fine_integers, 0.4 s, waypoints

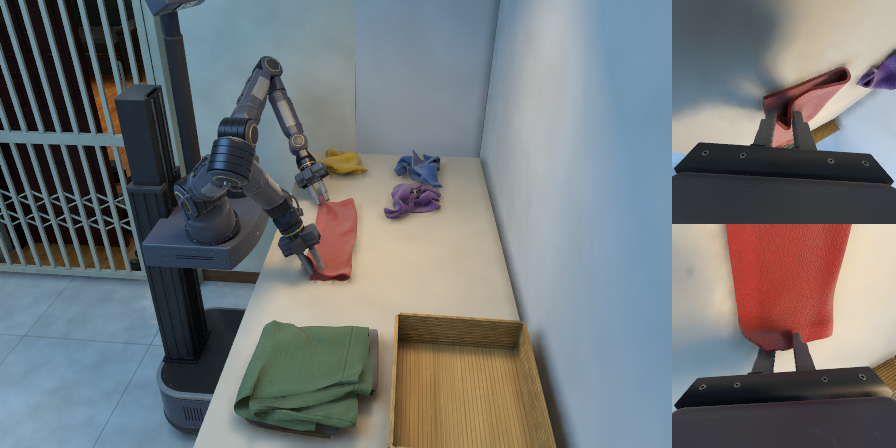R 375 -219 31, 46 -7 -89, 89 7 45, 22. L 342 186 28, 46 -62 -64, 85 7 53, 22. Base. Camera 589 -1512 973, -10 85 -52, 99 11 -1
37528,-21888,3112,18729,19775,3801,2247,34248,18562,2844,17032,15032,-909,2230,0,0,0

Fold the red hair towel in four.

35173,-22228,4428,19609,20822,2313,2246,32279,20313,4165,17325,16036,-2087,2234,0,12,-1
